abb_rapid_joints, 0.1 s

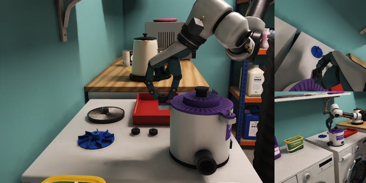R joints 39 13 68 -26 -99 73, 538 -445 172, 0 0 -100, 5 -100 0, 21, tips 15 29 124, 24 65 125, 6 66 125, -10 40 60, -21 40 55. Torso joints 460. Base. Camera 1108 -275 354, -88 -38 -28, -38 92 -3
MoveAbsJ [39.1,13.4,67.9,-26.4,-99.2,73.2], vmax, fine, tool0;
g_MoveTo 21.2;
Set_thumb [14.9,29.0,124.1];
Set_index [24.3,64.7,125.5];
Set_middle [6.5,65.7,124.6];
Set_ring [-9.5,40.1,60.3];
Set_little [-20.6,39.8,54.6];
Set_torso [460.1];
Set_base [0.0,0.0,0.0];

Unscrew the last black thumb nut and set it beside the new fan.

MoveAbsJ [30.2,18.9,83.0,-11.3,-89.7,47.6], vmax, fine, tool0;
g_MoveTo 6.1;
Set_thumb [16.1,37.3,122.2];
Set_index [23.1,57.1,123.6];
Set_middle [6.4,62.7,123.7];
Set_ring [-9.6,40.1,58.2];
Set_little [-20.6,39.8,52.6];
